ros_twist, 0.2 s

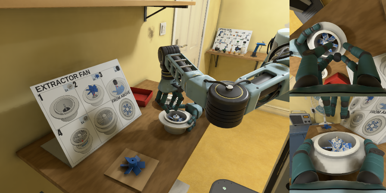R 404 223 43, 38 92 -11, 92 -39 1, 112, tips 20 -68 130, 19 70 129, -19 70 130, -19 -70 129. L 429 283 123, -8 -4 -100, 53 85 -7, 23, tips 19 20 131, 19 -20 131, -19 -18 132, -19 16 130. Base. Camera 162 936 520, 45 -77 -45, -85 -52 2

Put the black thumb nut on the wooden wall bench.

right_twist: {linear: {x: 0.000, y: 0.000, z: 0.000}, angular: {x: 0.00, y: 0.00, z: 0.00}}
right_gripper: {position: 0.112}
right_thumb: {thumb_x: 0.000, thumb_y: 0.000, thumb_z: 0.000}
right_index: {index_x: 0.000, index_y: 0.000, index_z: 0.000}
right_middle: {middle_x: 0.000, middle_y: 0.000, middle_z: 0.000}
right_ring: {ring_x: 0.000, ring_y: 0.000, ring_z: 0.000}
left_twist: {linear: {x: 0.078, y: 0.109, z: -0.035}, angular: {x: 0.04, y: -0.27, z: -1.85}}
left_gripper: {position: 0.023}
left_thumb: {thumb_x: 0.000, thumb_y: 0.000, thumb_z: 0.000}
left_index: {index_x: 0.000, index_y: 0.000, index_z: 0.000}
left_middle: {middle_x: 0.000, middle_y: 0.000, middle_z: 0.000}
left_ring: {ring_x: 0.000, ring_y: 0.000, ring_z: 0.000}
cmd_vel: {linear: {x: 0.000, y: 0.000}, angular: {z: 0.00}}
